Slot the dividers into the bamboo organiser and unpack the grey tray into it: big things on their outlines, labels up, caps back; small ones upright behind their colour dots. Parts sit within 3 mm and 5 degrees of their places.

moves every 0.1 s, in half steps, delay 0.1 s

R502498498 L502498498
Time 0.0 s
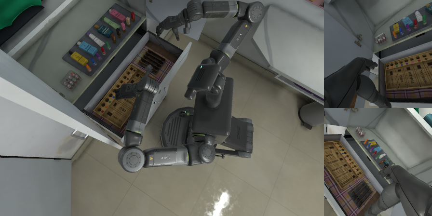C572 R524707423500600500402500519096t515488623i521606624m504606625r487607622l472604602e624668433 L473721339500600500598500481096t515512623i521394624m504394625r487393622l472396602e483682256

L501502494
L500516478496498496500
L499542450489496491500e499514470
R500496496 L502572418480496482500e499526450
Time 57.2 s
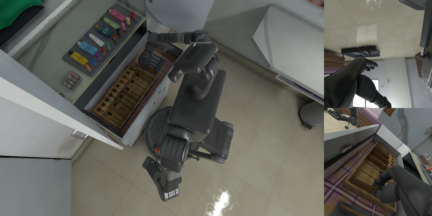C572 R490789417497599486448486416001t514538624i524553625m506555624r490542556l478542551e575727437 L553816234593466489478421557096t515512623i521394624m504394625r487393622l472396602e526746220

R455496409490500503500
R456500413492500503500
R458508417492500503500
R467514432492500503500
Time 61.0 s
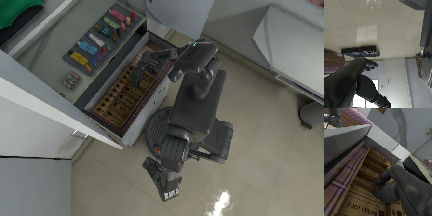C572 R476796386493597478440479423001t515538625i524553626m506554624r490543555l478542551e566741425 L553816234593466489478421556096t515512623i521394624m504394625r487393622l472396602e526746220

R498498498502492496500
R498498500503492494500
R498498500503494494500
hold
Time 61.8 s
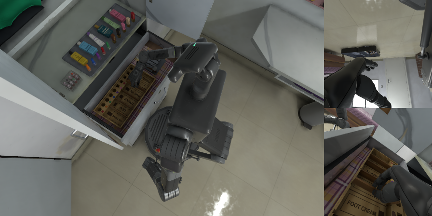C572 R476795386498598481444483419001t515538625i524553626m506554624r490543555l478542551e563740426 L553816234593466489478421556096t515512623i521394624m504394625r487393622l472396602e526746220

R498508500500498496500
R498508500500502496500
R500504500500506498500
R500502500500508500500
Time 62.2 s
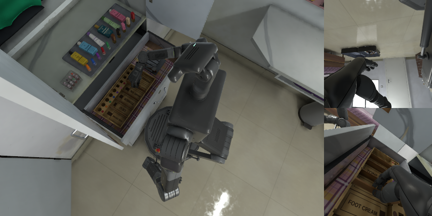C572 R476797386500598481443484419001t515538625i524553626m506554623r490543555l478542551e562741425 L553816234593466489478421556096t515512623i521394624m504394625r487393622l472396602e526746220

R500500500500508500500
R500500500500508500500
R500502502500508500500
R498502502
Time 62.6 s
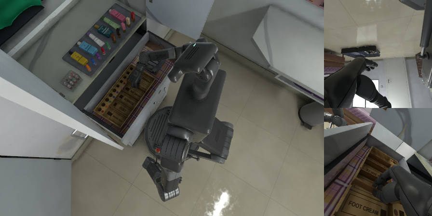C572 R476797386499598481439484422001t515538625i524553626m506554624r490543555l478542551e563741425 L553816234593466489478421556096t515512623i521394624m504394625r487393622l472396602e526746220

R498502502500500500500
hold
R498500500t502512496i499495498
hold
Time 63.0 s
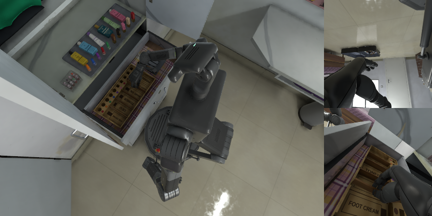C572 R476797386499598481438484423001t515538625i524552626m506554624r490543555l478542551e564741425 L553816234593466489478421556096t515512623i521394624m504394625r487393622l472396602e526746220

hold
R498500500504500500500
R498502500506500503500e501494506
hold
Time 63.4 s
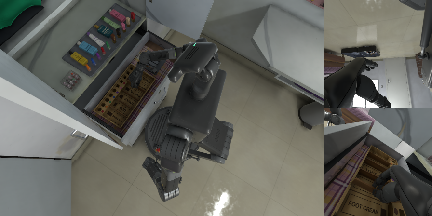C572 R475798386498598482438485423001t515538625i524553626m506554624r490543555l478542551e564741425 L553816234593466489478421556096t515512623i521394624m504394625r487393622l472396602e526746220

R500502500502500502500
R500502500502496502500
R502502502502494502500
R502502504502494502500
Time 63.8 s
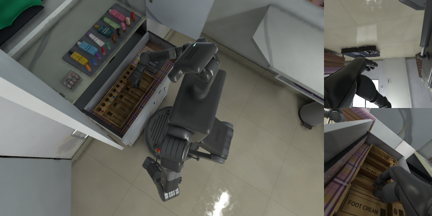C572 R476798386497599484439485422001t515538625i524553626m506554624r490543555l478542551e564740426 L553816234593466489478421556096t515512623i521394624m504394625r487393622l472396602e526746220

R502502504504494500500
R502502502504494498500
R500502500504496498500
R498506496508500497500
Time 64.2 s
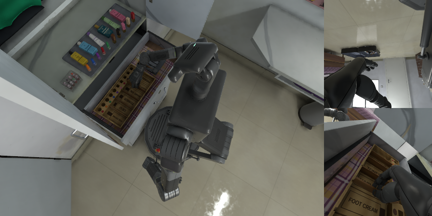C572 R476798387497599486443487419001t515538625i524553626m506554624r490543555l478542551e563740426 L553816234593466489478421556096t515512623i521394624m504394625r487393622l472396602e526746220

R495508491511502495500
hold
R496500498502502498500
hold
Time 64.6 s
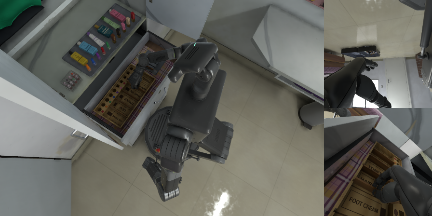C572 R476800386499600492442493419001t515538625i524553626m506554623r490543555l478542551e562740426 L553816234593466489478421556096t515512623i521394624m504394625r487393622l472396602e526746220

hold
R498508498506500499500
R498516496512498497500
R498518496512500499500
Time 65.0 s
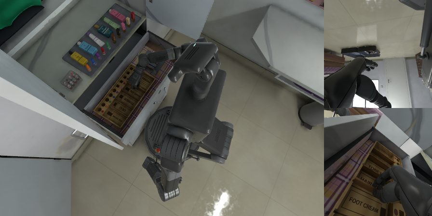C572 R476801385500600495442496419001t515538625i524553626m506554623r490543555l478542551e561741425 L553816234593466489478421556096t515512623i521394624m504394625r487393622l472396602e526746220

R500520498508500503500
R502518500
R502516500500500502500t501509497i499496499m500497499
R500510502t500503499i500499499m500499499
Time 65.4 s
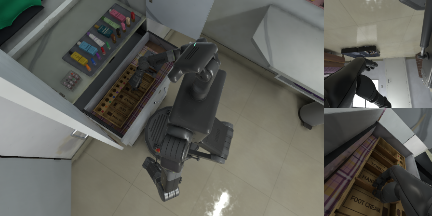C572 R476805385499600500442499418001t515538625i524553626m506554623r490543555l478542551e561742424 L553816234593466489478421556096t515512623i521394624m504394625r487393622l472396602e526746220

Rt500499500i500501500m500501500
Rt500499500
Rt500498500i500502500m500502500
R498500500t500498500i500502500m500503500
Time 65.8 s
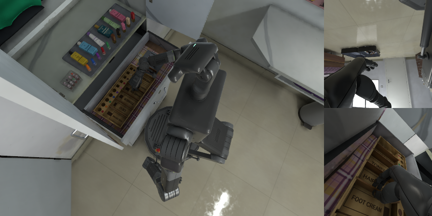C572 R476806385498600499442499419004t515536625i524554626m506556624r490543555l478542551e561742424 L553816234593466489478421556096t515512623i521394624m504394625r487393622l472396602e526746220

Rt500495500i500506500m500506501r500499501l500499501
Rt500497500i500506500r500499502
Rm500502501r500498506l501498505
Rr500499504l501499503
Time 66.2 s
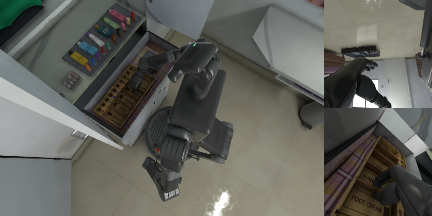C572 R476806385498600499442499419014t515532625i524561626m506561625r490542558l478540553e561742424 L553816234593466489478421556096t515512623i521394624m504394625r487393622l472396602e526746220

R500496502m500500501r500498506l501499506
R500474504r500499505
R505456513m500501500l500499504
R519464546r500500502
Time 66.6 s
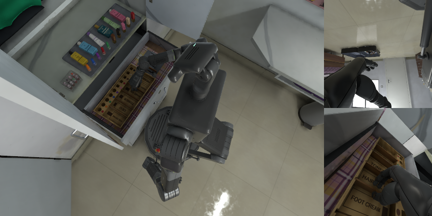C572 R476802386498600499442499419014t515532625i524561626m506561626r490540564l479539558e561741425 L553816234593466489478421556096t515512623i521394624m504394625r487393622l472396602e526746220

R536484580498500500500
R545496597496500500500
R546498601496498500500
R544498601496498500500
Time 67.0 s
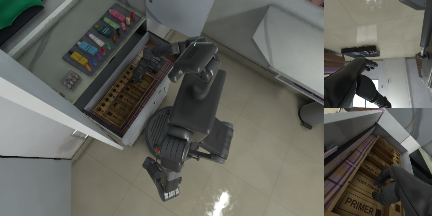C572 R483799402498600498442497418015t515532625i524561626m506562625r490540566l478539560e569734432 L553816234593466489478421557096t515512623i521394624m504394625r487393622l472396602e526746220

R544498599496500500500
R544502599496500500500
R541506591
R533508574498500500500
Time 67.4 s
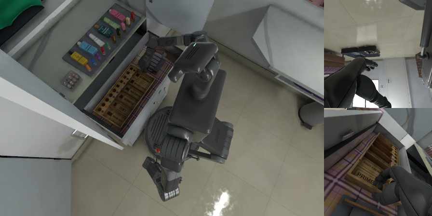C572 R493799423498600495443495418015t515532625i524561626m506562625r490540566l478539560e575727437 L553816234593466489478421557096t515512623i521394624m504394625r487393622l472396602e526746220

R521508550
R512506525
hold
hold
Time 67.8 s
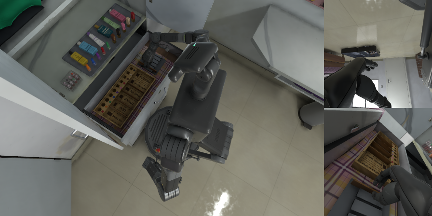C572 R497800433497600494443494418015t515532625i524561626m506562625r490540566l478539560e577726438 L553816234593466489478421557096t515512623i521394624m504394625r487393622l472396602e526746220

hold
R496510498500494500500
R496522498500488500500t500504500i499496500m500498500
R496530496500490498500t500506500i499494500m500495500
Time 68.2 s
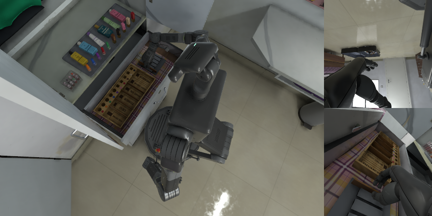C572 R497802432498600494445494417014t515532625i524561626m506562625r490540566l478539560e576726437 L553816234593466489478421557096t515512623i521394624m504394625r487393622l472396602e526746220

R498530498500496498500t500506499i500494499
R500520498500498500500t500506499i500494499m500495500
R500506500t500505500i500495500m500495500
Rt500499500i499500500m500495500
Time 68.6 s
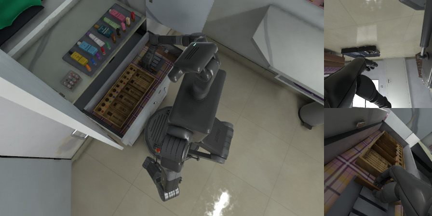C572 R497807432498600494448494415002t515538625i524555626m507556626r490540566l478539560e573729435 L553816234593466489478421557096t515512623i521394624m504394625r487393622l472396602e526746220

Rt501502499i499498499m500499499
R498496500t501508497i499497498m500499498r500500499l500501499
R498476500t501513496i499495498m499498498r500500497l501500497
R496456496t501513496i499494498m499495498l501501497
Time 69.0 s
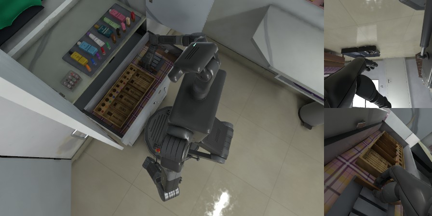C572 R497805432498600494448494415001t515539624i523555625m507555625r490540564l479539558e574729436 L553816234593466489478421557096t515512623i521394624m504394625r487393622l472396602e526746220

R487448471496500500500r500500497
R476450441492500499500r500500497l501500498
R468460420490500501500l500500498
R465472412488500501500r500500497l500500498
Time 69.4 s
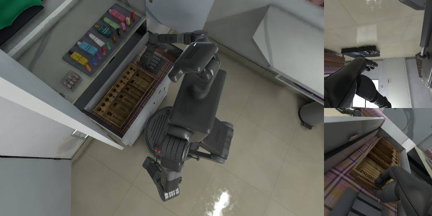C572 R494796423498600491448491415001t514539624i524554625m506555625r490540561l479539556e575726437 L553816234593466489478421557096t515512623i521394624m504394625r487393622l472396602e526746220

R465480408488500501500
R466486414490500501500r500501497l500501498e483518488
R474498437492502501500
R484512460494500501500
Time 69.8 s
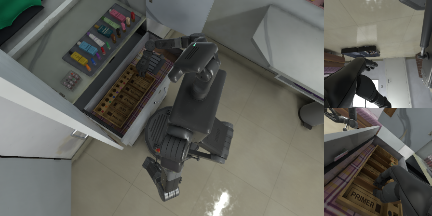C572 R487792405498599483448484416001t514539624i524554625m506555625r490540558l479540553e572730435 L553816234593466489478421557096t515512623i521394624m504394625r487393622l472396602e526746220

R492512481r499501499l500501498
R497506494498500500500
R498500500
R498500500t501511496r500501499
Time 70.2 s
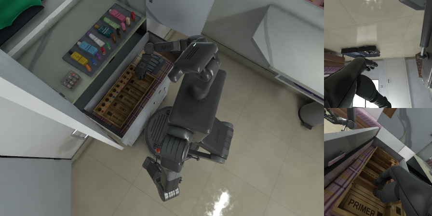C572 R486794401497598481448483416001t514539624i524554625m506555625r490541557l478541551e571733433 L553816234593466489478421557096t515512623i521394624m504394625r487393622l472396602e526746220

hold
hold
R498506502498504498500
R498512502496506498500
R498512502498504498500
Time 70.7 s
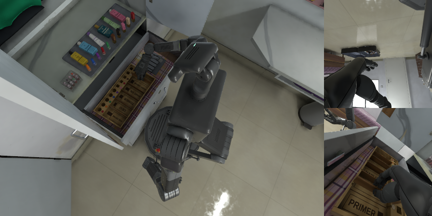C572 R485796401498598480446482418001t514539624i524554625m506555625r490542556l478541551e571733432 L553816234593466489478421557096t515512623i521394624m504394625r487393622l472396602e526746220

R498510502
R500508502
R500508500
R500506500500504500500
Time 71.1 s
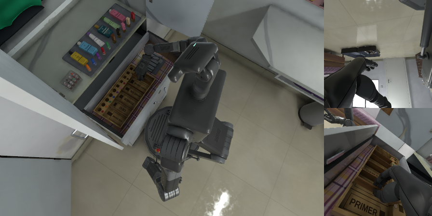C572 R485797401498598480445482418001t514539624i524554625m506555625r490542556l478541551e570734432 L553816234593466489478421557096t515512623i521394624m504394625r487393622l472396602e526746220

R500504500500506500500
R500502502500508500500
R500502500500508498500
R498500500500508500500
